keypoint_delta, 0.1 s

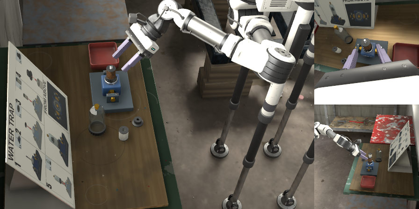R -26 1187 1178, -65 67 -37, -49 0 87, 55. Base. Camera 1338, 6 76 65, 100 -7 0

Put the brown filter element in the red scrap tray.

R495505497497500504502500496 B500500500
